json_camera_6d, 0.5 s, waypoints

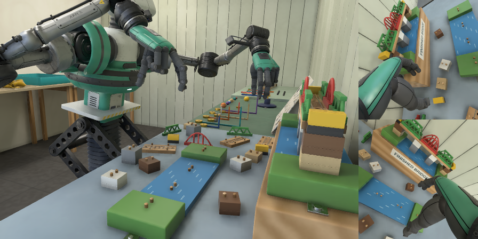R -47 -87 638, -3 97 23, 92 12 -38, 96, tips 15 -12 123, 23 106 124, 6 106 125, -10 40 66, -21 39 60. L 261 -88 871, -2 97 24, -4 -24 97, 65, tips 15 -7 124, 23 -87 126, 6 -87 125, -10 -40 66, -21 -39 60. Base. Camera 331, 2 -97 -23
{"right": {"position": [-0.047, -0.087, 0.638], "rotation": [0.398, -0.204, 0.894, 0.917, 0.115, -0.382], "gripper": 0.096, "thumb": [0.015, -0.012, 0.123], "index": [0.023, 0.106, 0.124], "middle": [0.006, 0.106, 0.125], "ring": [-0.010, 0.040, 0.066], "little": [-0.021, 0.039, 0.060]}, "left": {"position": [0.261, -0.088, 0.871], "rotation": [-0.999, -0.010, -0.043, -0.039, -0.241, 0.970], "gripper": 0.065, "thumb": [0.015, -0.007, 0.124], "index": [0.023, -0.087, 0.126], "middle": [0.006, -0.087, 0.125], "ring": [-0.010, -0.040, 0.066], "little": [-0.021, -0.039, 0.060]}, "base": [0.000, 0.000, 0.000]}

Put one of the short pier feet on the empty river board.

{"right": {"position": [-0.047, -0.087, 0.638], "rotation": [0.398, -0.204, 0.894, 0.917, 0.116, -0.382], "gripper": 0.096, "thumb": [0.015, -0.012, 0.123], "index": [0.023, 0.106, 0.124], "middle": [0.006, 0.106, 0.125], "ring": [-0.010, 0.041, 0.066], "little": [-0.021, 0.039, 0.060]}, "left": {"position": [0.252, -0.027, 0.845], "rotation": [-0.838, -0.141, 0.528, 0.546, -0.197, 0.814], "gripper": 0.066, "thumb": [0.015, -0.007, 0.124], "index": [0.023, -0.087, 0.126], "middle": [0.006, -0.087, 0.125], "ring": [-0.010, -0.041, 0.066], "little": [-0.020, -0.039, 0.060]}, "base": [0.000, 0.000, 0.000]}
